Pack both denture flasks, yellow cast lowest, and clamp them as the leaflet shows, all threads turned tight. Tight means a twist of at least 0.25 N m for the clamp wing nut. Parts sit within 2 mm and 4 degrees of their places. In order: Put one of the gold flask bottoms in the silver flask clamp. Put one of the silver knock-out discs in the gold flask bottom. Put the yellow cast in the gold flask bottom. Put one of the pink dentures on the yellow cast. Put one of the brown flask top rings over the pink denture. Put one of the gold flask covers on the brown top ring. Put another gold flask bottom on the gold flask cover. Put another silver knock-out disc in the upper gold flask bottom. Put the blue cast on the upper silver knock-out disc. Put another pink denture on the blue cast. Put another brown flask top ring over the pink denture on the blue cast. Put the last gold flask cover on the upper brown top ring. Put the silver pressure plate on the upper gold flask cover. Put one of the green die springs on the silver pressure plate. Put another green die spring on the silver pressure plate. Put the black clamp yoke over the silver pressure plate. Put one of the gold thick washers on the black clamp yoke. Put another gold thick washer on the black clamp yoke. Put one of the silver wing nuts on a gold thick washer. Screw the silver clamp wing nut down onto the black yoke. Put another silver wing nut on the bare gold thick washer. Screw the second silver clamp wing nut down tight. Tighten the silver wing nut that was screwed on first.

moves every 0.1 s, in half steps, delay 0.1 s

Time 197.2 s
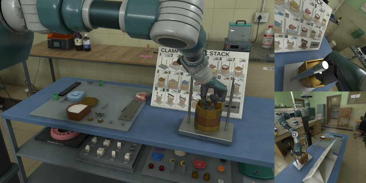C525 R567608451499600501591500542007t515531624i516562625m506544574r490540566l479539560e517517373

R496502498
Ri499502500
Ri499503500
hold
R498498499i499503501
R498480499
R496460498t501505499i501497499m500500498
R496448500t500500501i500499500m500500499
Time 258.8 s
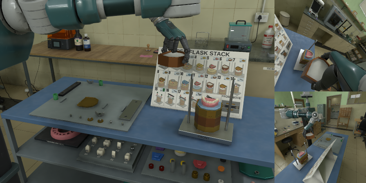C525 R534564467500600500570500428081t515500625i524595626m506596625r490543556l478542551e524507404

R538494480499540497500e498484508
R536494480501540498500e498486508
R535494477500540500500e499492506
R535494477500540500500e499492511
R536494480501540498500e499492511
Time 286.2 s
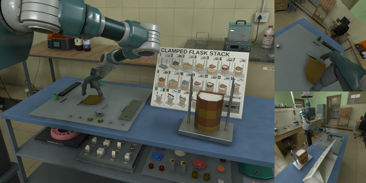C525 R440628520499600501411498545096t515489623i524604625m507606625r490541566l479539559e505544450

R496532503500498500500e486518507
R499520497
R497508496
hold
hold
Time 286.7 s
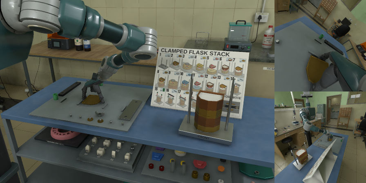C525 R439633521498600502410497544096t515489623i524605625m506606625r490541566l479539559e503547452

hold
R499506497
hold
Rt501500500
Rm499499501
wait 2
Rt500509502i500493501m499494501
Rt500509501
Ri500494500m500494500
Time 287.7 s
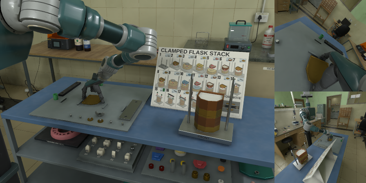C525 R439633521498600502410497544096t515489623i524603625m507605625r490541566l479539559e502547451

Rt500507501i500496500
Rt500508501i500496500m500494501
R498506495t500508501i500495500m500494501
Ri500495500m500493501
Rt500502501i500501500
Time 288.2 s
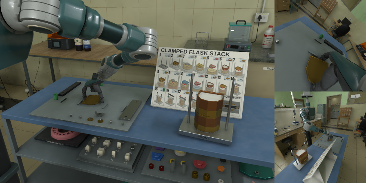C525 R439632521498600502410498544088t515495624i524595625m506602625r490541566l479539559e502547452

hold
Rm500494500
Rt500501500
Rm500494500
Rt500508502i499496501m500496501
Rt501523502i499489501m500489501r500500498l500501498
Rt502538500i499482501m499482500r500500497l501500497
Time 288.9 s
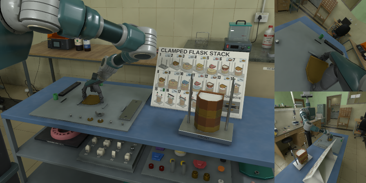C525 R439632521498600502410498544087t515494624i524595626m507598625r490541566l479539559e502547452

Rt502540498i499482500m499480499l501501497
Ri499482500r500500497l501501497
Rr500500497
Rl500500498
Rr500500497l500500498
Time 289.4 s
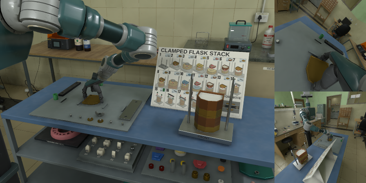C525 R440632521499600502410498544083t515497625i524593626m506597625r490541562l479540555e502547452

hold
Rr500501497l500501498
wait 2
R497506496r499501498l500501498
R497504496
hold
R497502496
R497500496
hold
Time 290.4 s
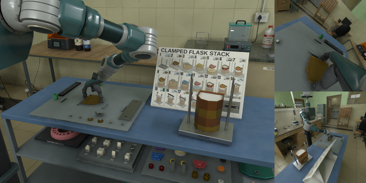C525 R440632521499600501410498544083t515498625i524593626m506597625r490542556l478542551e503547452

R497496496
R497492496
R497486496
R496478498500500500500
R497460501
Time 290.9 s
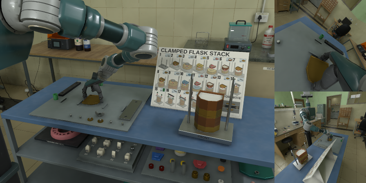C525 R440632520498600501410498544082t515498625i524593626m506597625r490542556l478542551e503546451

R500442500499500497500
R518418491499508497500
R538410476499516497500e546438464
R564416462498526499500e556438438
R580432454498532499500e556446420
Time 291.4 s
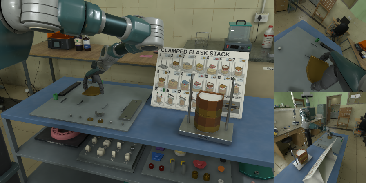C525 R443617518500600501412500548082t515498625i524593626m506597625r490542556l478542551e509537448

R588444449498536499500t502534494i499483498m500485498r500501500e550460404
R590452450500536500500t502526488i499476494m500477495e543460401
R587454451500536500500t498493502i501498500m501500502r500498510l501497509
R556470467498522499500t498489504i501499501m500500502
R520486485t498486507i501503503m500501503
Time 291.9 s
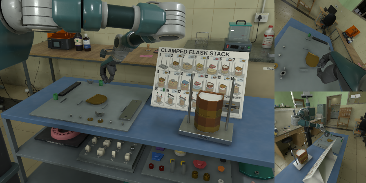C525 R465602506500600501430499572003t517546618i523562623m506566622r490542558l478541552e521525424

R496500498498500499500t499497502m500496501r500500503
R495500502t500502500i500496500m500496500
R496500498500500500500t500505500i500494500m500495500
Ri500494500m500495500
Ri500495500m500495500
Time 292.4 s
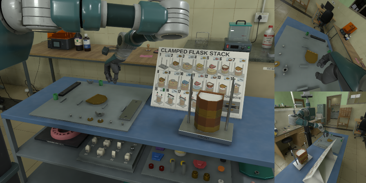C525 R468601505500600500433500574018t515533624i524564625m506568625r490540566l479539560e522524421

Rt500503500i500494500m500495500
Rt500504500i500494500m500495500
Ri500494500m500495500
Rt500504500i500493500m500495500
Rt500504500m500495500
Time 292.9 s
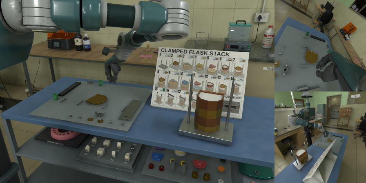C525 R468601505500600500433500574003t515539624i524555626m506560625r490540566l479539560e522524421

R484508506t500492500i500508499m500503500
R463526522500498500500t500486500i500514500m500511500
R439546540500496500500t500481500i500520500m500517500
R422558554501496498500t500480500i500519500m500518500
R416564556501496498500t500481500i500520500m500518500
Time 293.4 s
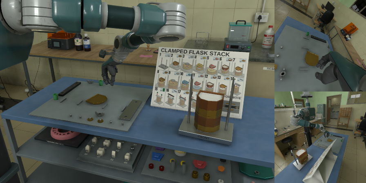C525 R462605509499600500432500574021t515529625i524564626m506566625r490540566l479539560e520527428

R417568554503496499500t500481500i500519500m500518500e453542586
R435570540504496502500t500481500i500519500m500518500
R460568523t500482500i500517500m500518500
R483552508504500502500t500485499m500514500
R496526500i500507500
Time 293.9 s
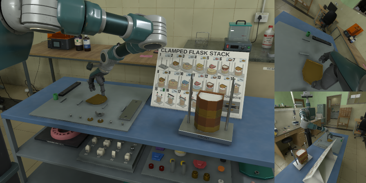C525 R446623521499600500430499571079t515500625i524594626m506594626r490540566l479539560e509538447

R499506497i500504499
hold
hold
hold
hold
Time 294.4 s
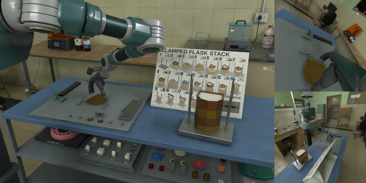C525 R445626521499600501430498571096t515491624i524603625m506602626r490540566l479539560e508540447

R496498498
hold
R496498500
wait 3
R496514498501496498500
R495528497
R495536497500496500500
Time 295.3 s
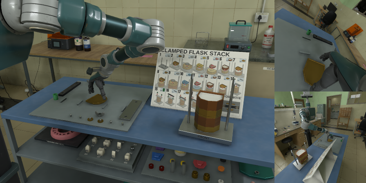C525 R445627521499600502429498571096t515491624i524603625m506602626r490540566l479539560e508541448

R496532498
R499520497
R497508496
Rm500501500
hold
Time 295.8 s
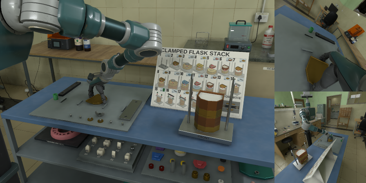C525 R445632521498600502428497570096t515491624i524603625m506602625r490540566l479539560e506544449

hold
R500504496
R501504494t500501500
R501504494
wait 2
Rt500505501i500496500m500497500
Rt500507501i500494501m500494501
Ri500494500
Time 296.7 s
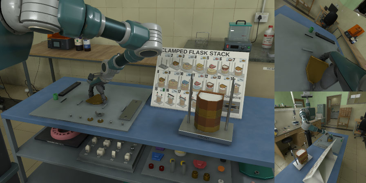C525 R445632521498600502428497570094t515492624i524600625m506603625r490540566l479539560e507544448

Rt500506500i500495500
Rt500501500m500494500
Ri500495500
Ri500495500
Ri499500500m500494501
Ri500501500m500494501
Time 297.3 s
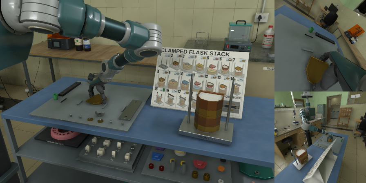C525 R445632521498600502428497570088t515493624i524593625m506598625r490540566l479539560e507544448

hold
Rm500494500
Rt500509501i500497500m500497500
Rt501523502i499489501m500490500r500500498l500501498
Rt501537500i499483500m500483499r500500497l501500497
Rt502541499i499481500m500480499
Rt502541498i499480500m500479499r500500497l501500497
Rr500500497
Ri498480500l500500498
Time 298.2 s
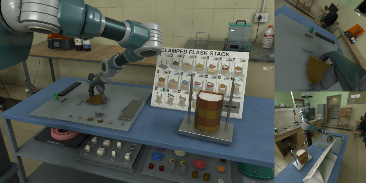C525 R445632521499600502428498570082t515497624i524592625m507596625r490540562l479539556e507544448

Rr500500497l500500498
hold
Rr500501497l500501498
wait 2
Rr500501498l500501498
R500502496
hold
R497500496r500501499l500501499
hold
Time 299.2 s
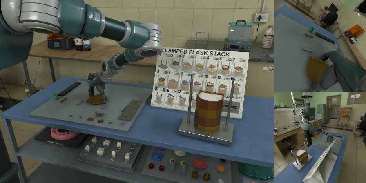C525 R445632521499600502428498570082t515497624i524592625m507596625r490541556l478541551e507543448

R497498496
R497496496
hold
R499492497
R498490499
R496484498
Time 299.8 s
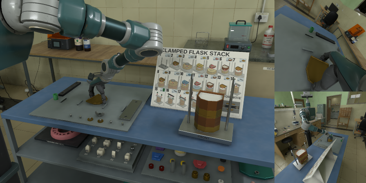C525 R446632520499600502428498570082t515497624i524592625m507596625r490542556l478542551e507543448

R496480500
R496480500
R497480501
R496484498
hold
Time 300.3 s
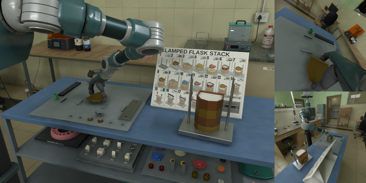C525 R446628521499600502428498570082t515497624i524592625m507596625r490542556l478542551e508542448

hold
hold
R496472498
R500444496499502497500
R519422487499508497500e527454480
R541422475496514498500
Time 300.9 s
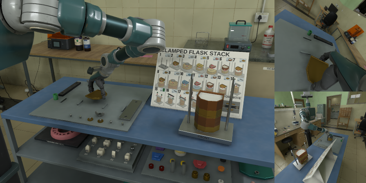C525 R446623521499600501428498570082t515497624i524592625m507596625r490542556l478542551e509539447

R562430463498522499500
R572440455500526500500
R579448451500526500500
R578448453498526499500
R577446454498528499500
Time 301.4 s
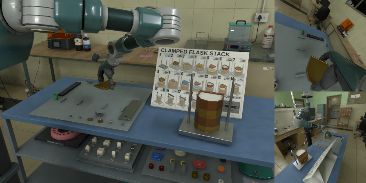C525 R461607511500600501442499582082t515497624i524592625m507596625r490542556l478542551e519529430

R577446454500528500500
R578448453500526500500
R579448451500526500500
R579448451498526499500
R579446454500528500500
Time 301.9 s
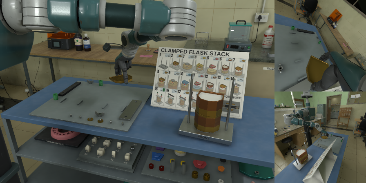C525 R481595500500600500463500593082t515497624i524592625m507596625r490542556l478542551e524522407

R577446454500528500500
R578448453500528500500
R578446453498526499500
R579446454498526499500
R578446453498526499500
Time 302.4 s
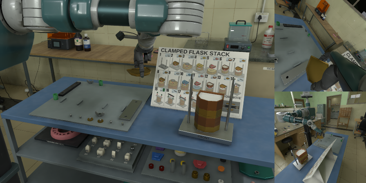C525 R502583488500600500486500599082t515497624i524592625m507596625r490542556l478542551e522516386

R578448453500526500500m498479498r499501500
R578448453500528500500
R580452452500528500500
R583460451501528498500
R586470450501530498500e482506458
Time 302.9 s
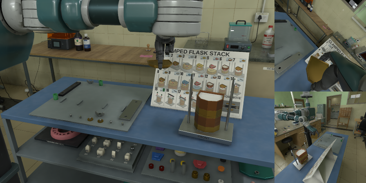C525 R523570476500600500509500600082t515497624i523592625m505596625r490543556l478542550e517513371

R587480448498530499500e485510466
R587488446498530499500e486508473
R587494446498530499500e487500476
R587498446501530498500
R589496447501530498500
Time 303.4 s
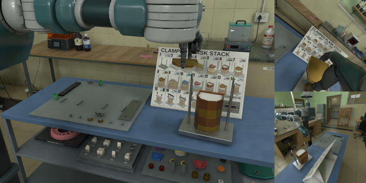C525 R545567463500600500535500594082t515497624i523592625m505596625r490543556l478542550e512513362

R584498449501530498500
R569512457500526500500
R551532467501520498500
R527550480
R511558492501504498500t500539497m501479498
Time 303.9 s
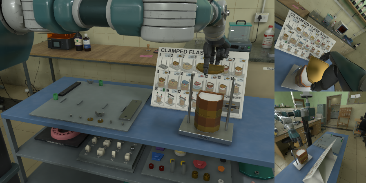C525 R565570452500600500555500583082t515497624i523592625m505596625r490543556l478542550e511513360

R499562497501502498500e508506511
R496562498e508508511
R496554498504500497500
R496546498
R496526498
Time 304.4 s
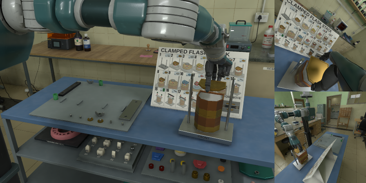C525 R567586451501600502557498582082t514497624i524592625m506596625r490543556l478542550e512513362

R494508499
hold
hold
R496494498
hold
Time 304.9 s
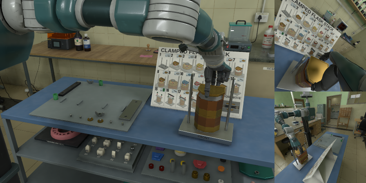C525 R567590451501600502557497582082t514497624i524592626m506596625r490543556l478542550e513513363

R496496498
R494506499498502499500
R492518498t502539498i499480500m499479498
R492520498
R495514497501502498500
R496506498
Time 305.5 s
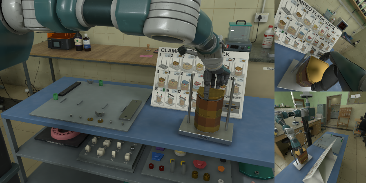C525 R566594451501600501558498582082t514497624i524592626m506596625r490543556l478542550e513513364

R495504497
hold
hold
hold
R496500498t502530500i499485500m500484499
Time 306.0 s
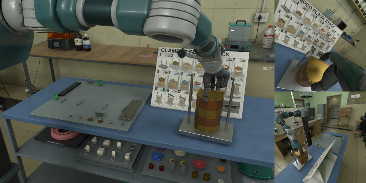C525 R566595451502600502558497581082t515497624i524592626m506596625r490543556l478542550e514513365

Rt500510501i500495500m500495500
Rt500499500i500501500m500501500
Ri500501500
Rt500499500i500502500m500502500
Rt500499500i500502500m500502500
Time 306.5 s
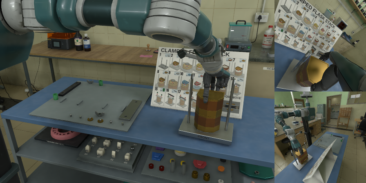C525 R566595450502600502558497581087t515494624i524595625m506598625r490543556l478542550e514513365

Rt500496500i500507500m500505500r500499501l500499501
Rt500493499i500509499m500508500r500500503l501497503
R496498500t500495499m500506500r500499504l500499504
Ri499504500m500503500r500500505l501498504
Rr500498505l501499505
Rr500500504l501499504
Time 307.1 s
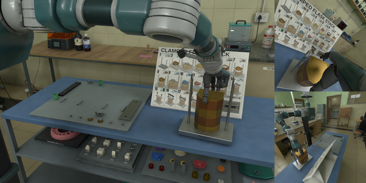C525 R566595450502600502558497581096t515488623i524605624m506606625r490542561l478539555e514513365

Rr500500502l500500503
Rr500500502l500500502
hold
hold
Rr500499501
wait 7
R496496500
R496484500
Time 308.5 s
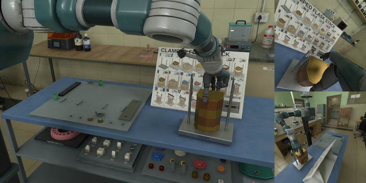C525 R566595450502600502558497581096t515488623i523605624m506606625r490540566l478539559e514513365

R496470500499500502500
R496458500496500503500
R497454501496500503500
R497468501
R496486498
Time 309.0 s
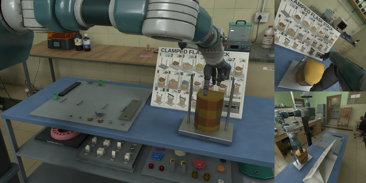C525 R566587450500600500558500581096t515488623i523605624m506606625r490540566l478539559e513513363

hold
hold
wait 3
R496500503
hold
hold
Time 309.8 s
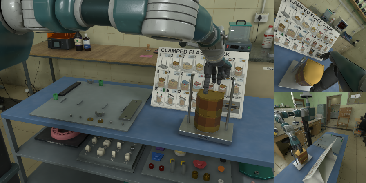C525 R566587451500600500558500581096t515488623i523605624m506606625r490540566l478539559e512513363

hold
hold
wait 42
R496468500t500506502i500496501m500498500
R496434500t500512502i500490501m500493500
R486406502500504500500t500516501i500485501m500488500e491506482
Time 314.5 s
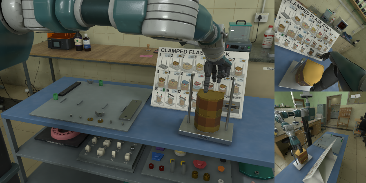C525 R566583451500600500558500581096t515490624i523603625m506605625r490540566l478539559e512513363

R471404504500510500500i500488500m500488500
R449428509500522500500t500508499i500489500m500488500
R429462515499532502500i500496500m500490500
R416488518499540502500t500504500i500496500m500495500
R415496520498540499500t500503500i501500500m501500500
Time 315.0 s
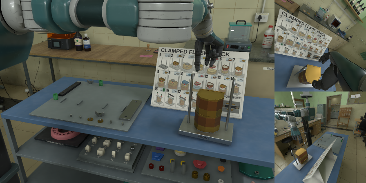C525 R555567453500600500571500570065t515507624i523586626m506587625r490540566l478539559e509512358

R416500518498540499500t500508500i500498500m500499500
R414500517500540500500t500501500i500499500m500498500
R414502517500540500500t500505500i500497500m500496500e522510533
R414506519500540500500t500497500i501500500m500498500
R415520520500540500500t500498500i500501500
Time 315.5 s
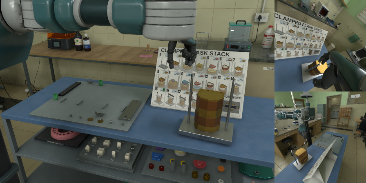C525 R535567457500600500591500542057t515512624i524583626m506584625r490540566l478539559e512512362

R416538518500538500500i500501500
R419560517498536499500
R424578515498534499500
R430590513500532500500
R432592512500532500500
